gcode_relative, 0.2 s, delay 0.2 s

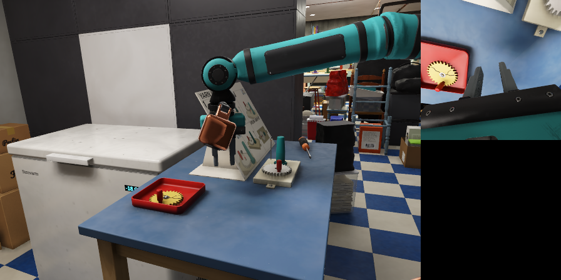R 600 460 97, 0 -1 -100, -64 -76 1, 32. Camera 65 974 347, 73 -64 -25, -67 -74 -5

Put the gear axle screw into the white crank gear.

G91 G1 X29.3 Y39.3 Z-8.4 A-0.3 B0.2 C3.9 S31.6
